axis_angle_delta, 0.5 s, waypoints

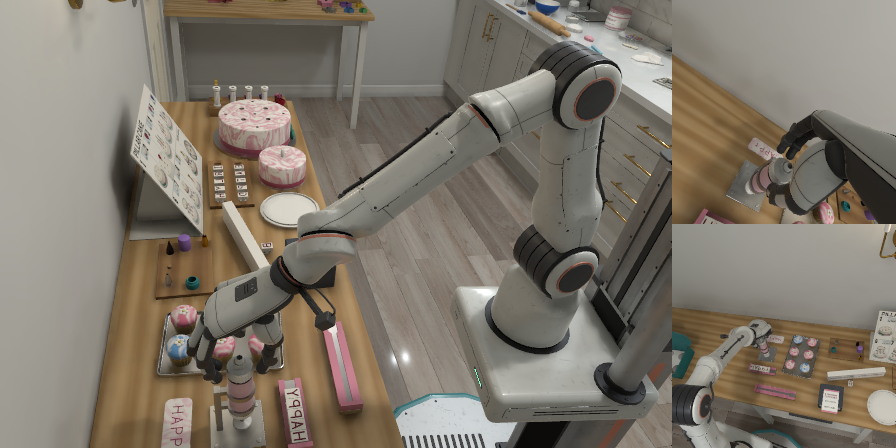R 636 133 987, 1 0 -100, 100 8 1, 55, tips 21 28 176, 34 105 178, 9 105 178, -14 57 94, -30 55 85. Base. Camera 579 708 1734, -11 -79 -60, -99 8 8

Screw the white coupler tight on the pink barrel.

position: -0.2 -0.2 0.0; rotation: 0.01 0.00 1.00 32.8; gripper: 5.6; thumb: 0.0 0.0 0.0; index: 0.0 0.1 0.0; middle: 0.0 0.0 0.0; ring: 0.0 0.0 0.0; little: 0.1 0.0 -0.1
